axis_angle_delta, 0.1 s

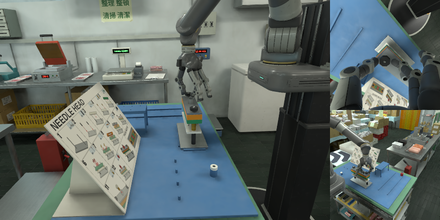R 441 -36 193, 0 1 -100, -66 75 1, 34, tips 0 -30 176, 30 97 175, 0 27 178, -30 98 175. Base. Camera 541 902 458, 1 -94 -35, -100 0 -3

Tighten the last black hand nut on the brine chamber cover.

rotation: -0.16 0.11 0.98 2.6; gripper: 3.5; thumb: 0.0 0.0 0.0; index: 0.0 1.7 -1.0; middle: 0.0 0.1 0.0; ring: 0.0 1.7 -1.0
base: 0.0 0.0 0.0
